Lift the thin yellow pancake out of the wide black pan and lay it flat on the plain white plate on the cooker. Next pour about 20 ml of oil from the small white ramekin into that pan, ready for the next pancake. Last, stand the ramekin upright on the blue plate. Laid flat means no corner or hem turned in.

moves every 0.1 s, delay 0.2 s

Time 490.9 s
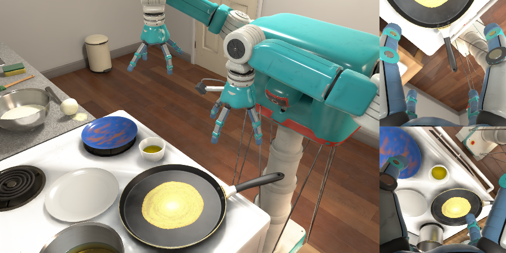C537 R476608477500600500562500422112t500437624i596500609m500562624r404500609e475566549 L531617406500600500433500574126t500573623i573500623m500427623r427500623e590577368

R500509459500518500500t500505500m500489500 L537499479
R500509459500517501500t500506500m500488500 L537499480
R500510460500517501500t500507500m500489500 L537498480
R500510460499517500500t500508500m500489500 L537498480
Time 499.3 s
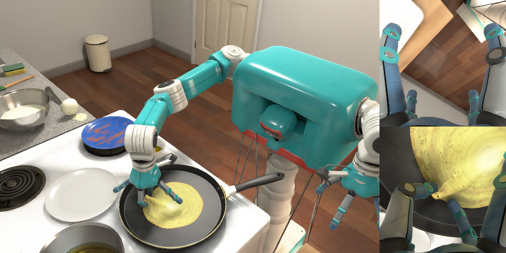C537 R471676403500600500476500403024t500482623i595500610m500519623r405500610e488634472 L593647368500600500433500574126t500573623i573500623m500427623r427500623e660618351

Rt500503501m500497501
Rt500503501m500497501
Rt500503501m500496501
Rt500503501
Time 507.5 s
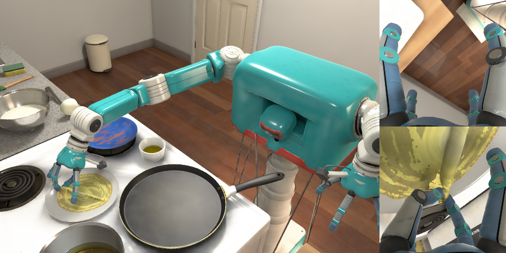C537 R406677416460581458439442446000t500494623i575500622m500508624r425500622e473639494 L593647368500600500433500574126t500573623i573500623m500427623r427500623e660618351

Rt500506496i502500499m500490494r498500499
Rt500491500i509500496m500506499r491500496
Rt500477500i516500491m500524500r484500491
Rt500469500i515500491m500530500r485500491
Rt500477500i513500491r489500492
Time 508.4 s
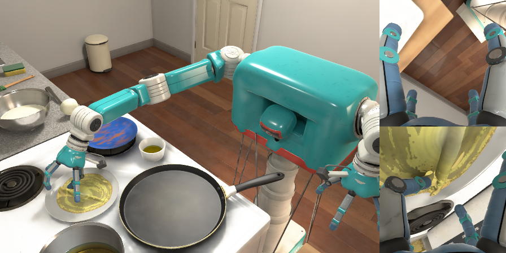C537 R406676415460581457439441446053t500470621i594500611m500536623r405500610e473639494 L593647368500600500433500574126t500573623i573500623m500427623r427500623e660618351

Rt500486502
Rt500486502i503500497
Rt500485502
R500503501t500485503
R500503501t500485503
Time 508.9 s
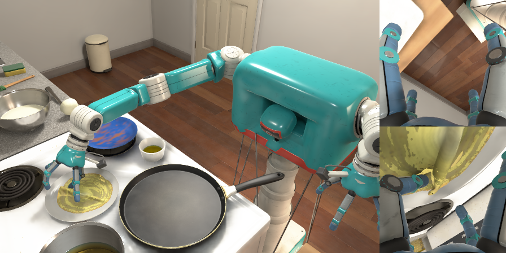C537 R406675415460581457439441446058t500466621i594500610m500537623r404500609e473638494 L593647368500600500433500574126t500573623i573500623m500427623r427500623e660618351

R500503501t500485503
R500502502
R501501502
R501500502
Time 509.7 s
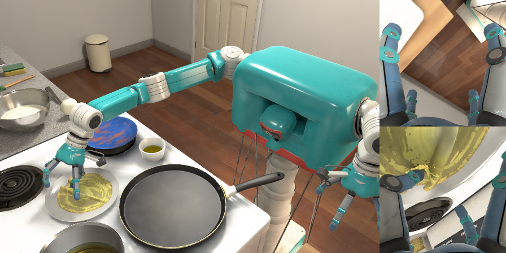C537 R406673416460581458439442446068t500456624i594500610m500537623r404500609e473637494 L593647368500600500433500574126t500573623i573500623m500427623r427500623e660618351

R514467510t500510499
R519465514t500509499
R522468517t500506499
R522474516t500503500
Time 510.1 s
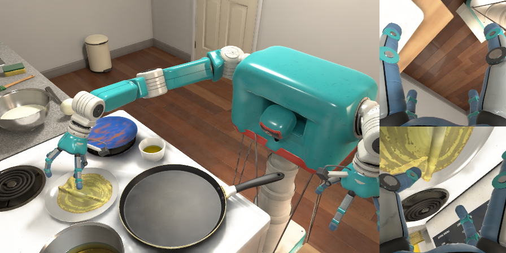C537 R409665417460581458439442446070t500454624i594500610m500537623r404500609e470635500 L593647368500600500433500574126t500573623i573500623m500427623r427500623e660618351

R517483512
R508493506
hold
hold
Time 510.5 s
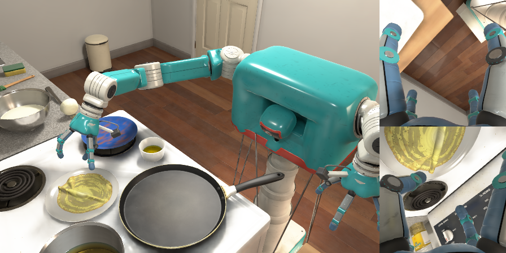C537 R419653424459581458439441446062t500462623i594500610m500537623r404500609e467633509 L593647368500600500433500574126t500573623i573500623m500427623r427500623e660618351

hold
R500504498502500499500
R498512494504500498500
R495521490506500497500
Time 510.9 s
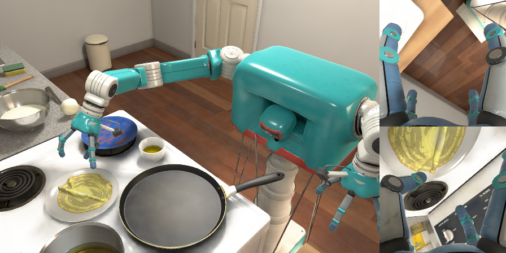C537 R419653424460581458439442446062t500462623i594500610m500537623r404500609e467633509 L593647368500600500433500574126t500573623i573500623m500427623r427500623e660618351

R494527489507500496500
R494528489507501496500
R495527491506501497500
R497521494504500498500
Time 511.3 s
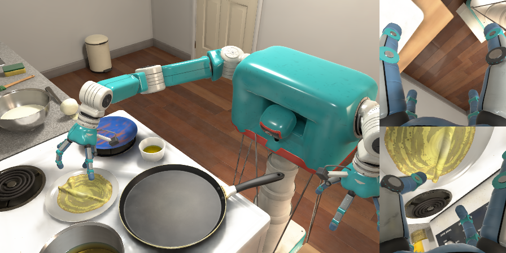C537 R417662421464586464436449442062t500462623i594500610m500537623r404500609e470634501 L593647368500600500433500574126t500573623i573500623m500427623r427500623e660618351

R498514497
R499509499
R500506500
R500502500
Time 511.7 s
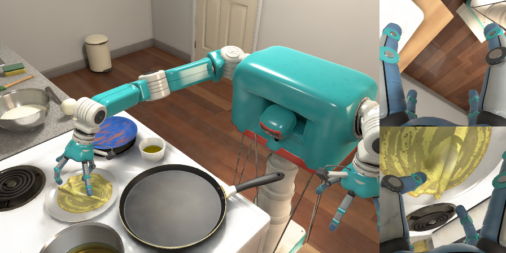C537 R415671418467590470434456439062t500462623i594500610m500537623r404500609e474635492 L593647368500600500433500574126t500573623i573500623m500427623r427500623e660618351

hold
hold
hold
R501499501
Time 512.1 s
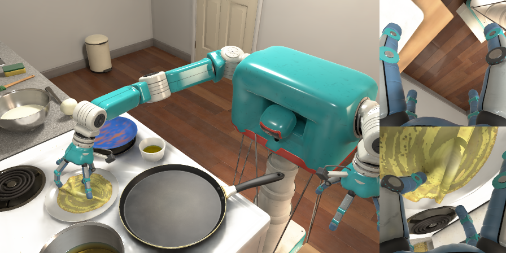C537 R415673417467590470434455439062t500462623i594500610m500537623r404500609e474636492 L593647368500600500433500574126t500573623i573500623m500427623r427500623e660618351

R501501501
R501503501
R501503500
R501503500
R500503501500501500500
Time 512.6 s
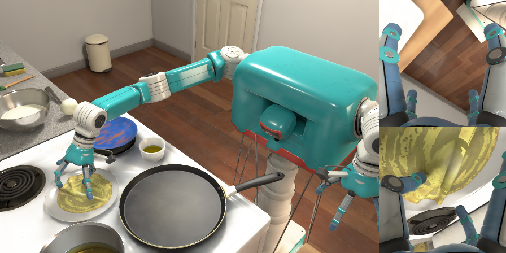C537 R415674418467589470434455439062t500462623i594500610m500537623r404500609e474636492 L593647368500600500433500574126t500573623i573500623m500427623r427500623e660618351

R501498501500500500500
hold
R500498500t500498500
Rt500499500
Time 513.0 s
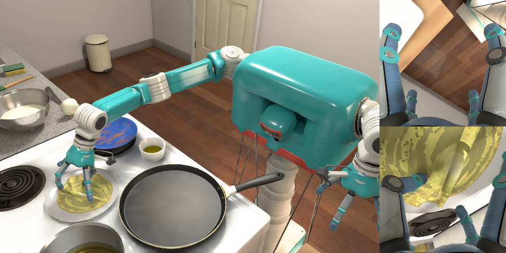C537 R415675417467590470434456439060t500464623i594500610m500537623r404500609e474637492 L593647368500600500433500574126t500573623i573500623m500427623r427500623e660618351

hold
hold
hold
R501499503499501500500
R502499505
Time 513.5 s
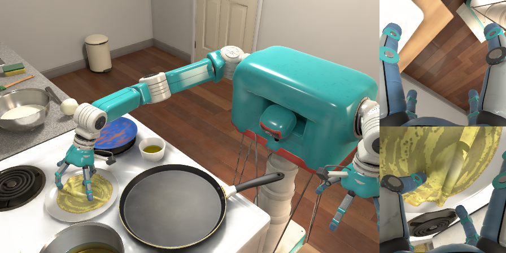C537 R415675417467590470434456439062t500462623i595500610m500537623r404500609e474637492 L593647368500600500433500574126t500573623i573500623m500427623r427500623e660618351

R502499508
R503499509
R503499508
R503499508
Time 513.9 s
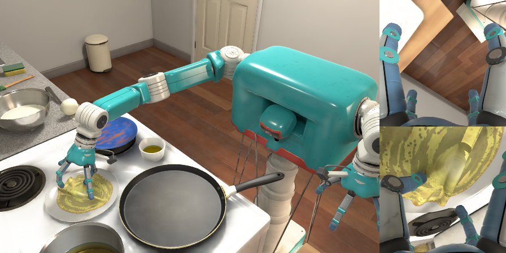C537 R415675419467589470434455440061t500463623i595500610m500537623r404500609e473638495 L593647368500600500433500574126t500573623i573500623m500427623r427500623e660618351

R502499506
Rt500498500
hold
hold
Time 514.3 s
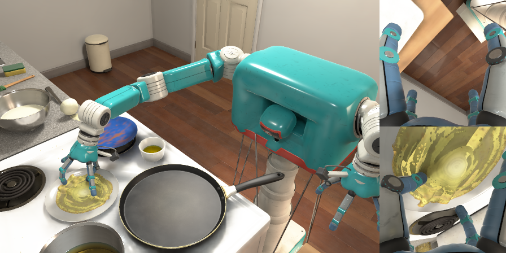C537 R417675422467589470434455440061t500463623i595500610m500537623r404500609e471639499 L593647368500600500433500574126t500573623i573500623m500427623r427500623e660618351

R500495501
R501491501
R502486503500500500500
R504484505t500501500
R506487507t500501500
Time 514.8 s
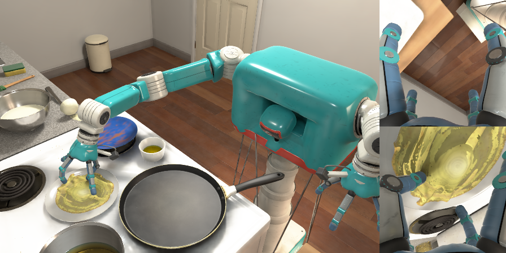C537 R417674422467589470434455440062t500462623i595500610m500537623r404500609e471639499 L593647368500600500433500574126t500573623i573500623m500427623r427500623e660618351

R507492508
R504495506
R502497503
hold
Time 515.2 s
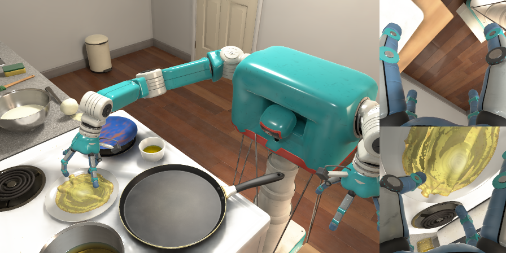C537 R419669425467589470434455440062t500462623i595500610m500537623r404500609e469638503 L593647368500600500433500574126t500573623i573500623m500427623r427500623e660618351

hold
R500498493498499502500
R499498484495498505500
R499497474493498507500
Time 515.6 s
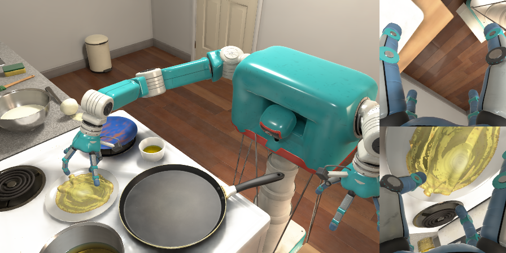C537 R419669425467589470434455440062t500462623i595500610m500537623r404500609e469638503 L593647368500600500433500574126t500573623i573500623m500427623r427500623e660618351

R499497467491498509500
R498498464490498510500
R498500466490498510500
R498504475493498507500
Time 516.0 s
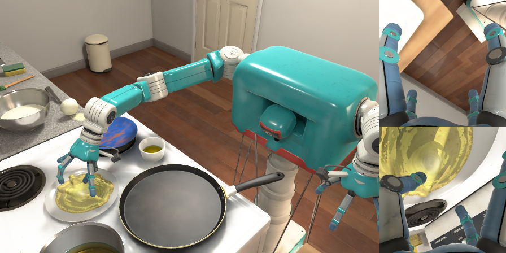C537 R417668412458581459442441444062t500462623i595500610m500537623r404500609e471639498 L593647368500600500433500574126t500573623i573500623m500427623r427500623e660618351

R499507486
R500507493
R500505497
hold
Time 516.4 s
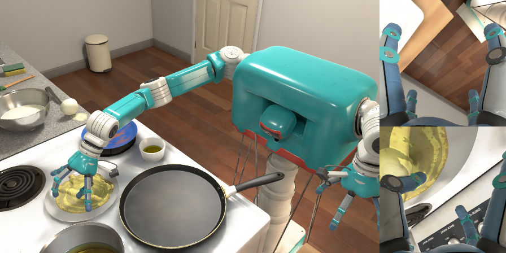C537 R416671403453574452448433447062t500462623i595500610m500537623r404500609e475641492 L593647368500600500433500574126t500573623i573500623m500427623r427500623e660618351

hold
hold
R501499501
R501500501
R500502500
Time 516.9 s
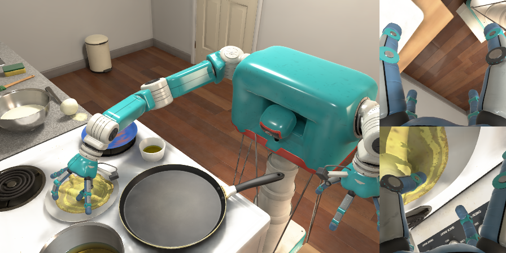C537 R416672402453574452448433447062t500462623i595500610m500537623r404500609e475642491 L593647368500600500433500574126t500573623i573500623m500427623r427500623e660618351

R500503500
R501503500
R501503501499501501500
R500498501500500500500
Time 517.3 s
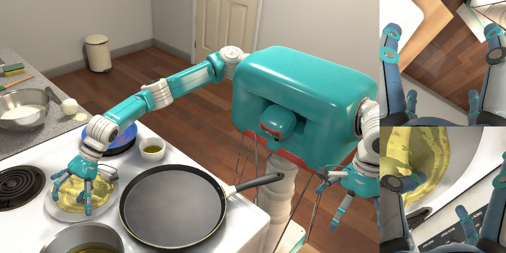C537 R416674402453574452448433447061t500463623i595500610m500537623r404500609e476642490 L593647368500600500433500574126t500573623i573500623m500427623r427500623e660618351

R500497501t500497501
Rt500496501
Rt500498500
hold
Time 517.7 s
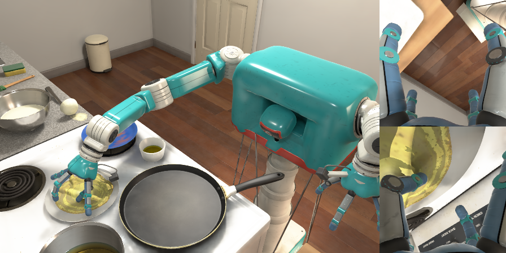C537 R416674402453574452448433447061t500463623i595500610m500537623r404500609e476642491 L593647368500600500433500574126t500573623i573500623m500427623r427500623e660618351

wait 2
R500499499t500498501
R500499497499500501500
R500499494
R500499493
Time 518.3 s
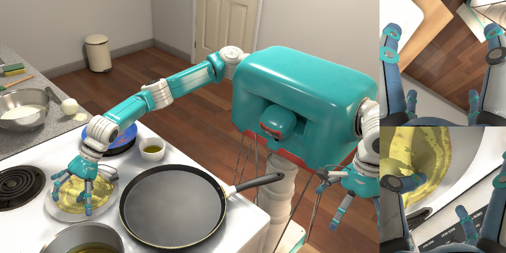C537 R416674402453574452448433447061t500463623i595500610m500537623r404500609e476642490 L593647368500600500433500574126t500573623i573500623m500427623r427500623e660618351

R500499493t500497500
R499499495
R500499497
R500499499t500497501
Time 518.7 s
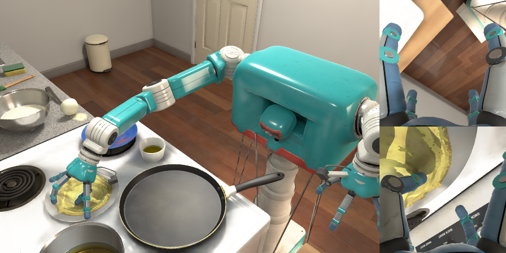C537 R416674399452574452448432448061t500463623i595500610m500537623r404500609e477641487 L593647368500600500433500574126t500573623i573500623m500427623r427500623e660618351

hold
hold
R500495501
R501490502
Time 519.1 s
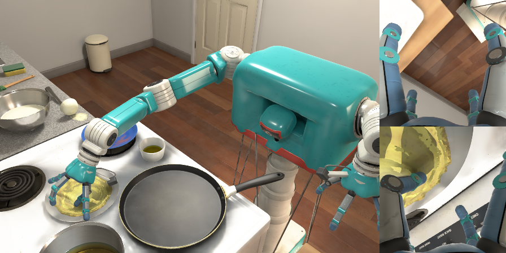C537 R415673398452573452449432448062t500462623i595500610m500537623r404500609e478640485 L593647368500600500433500574126t500573623i573500623m500427623r427500623e660618351

R502480504t500499500
R504472508500500500500t500501499
R509466516501500499500t500502499
R513464523502501498500
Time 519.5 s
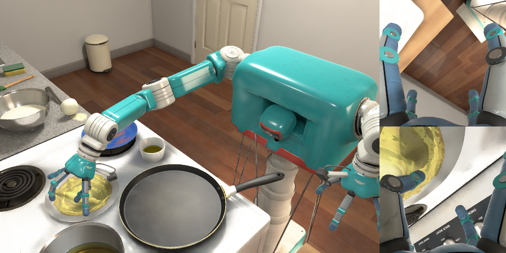C537 R416668399452573452448432448064t500460624i595500610m500537623r404500609e477639487 L593647368500600500433500574126t500573623i573500623m500427623r427500623e660618351

R516469527506502494500t500501500
R517476527510502490500
R517480524511502489500
R514484522510502490500
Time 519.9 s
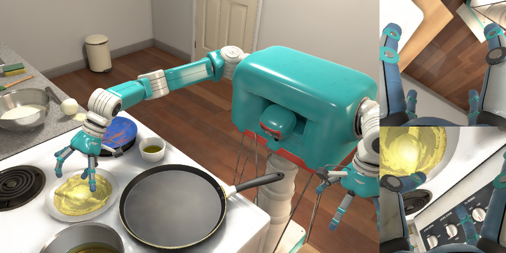C537 R421656407455577456445437446062t500462623i595500610m500537623r404500609e472635495 L593647368500600500433500574126t500573623i573500623m500427623r427500623e660618351

R511487518508502492500
R509490514507502494500
R506494508504501496500
hold
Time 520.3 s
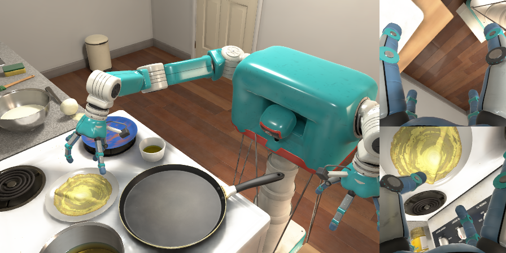C537 R428650418467589469434455440062t500462623i595500609m500537623r404500609e472629496 L593647368500600500433500574126t500573623i573500623m500427623r427500623e660618351

hold
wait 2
Rt500495502i499500501m500505502r503500503
Rt500484503i491500507m500517503r511500508
Rt500473501i483500511m500528501r518500512
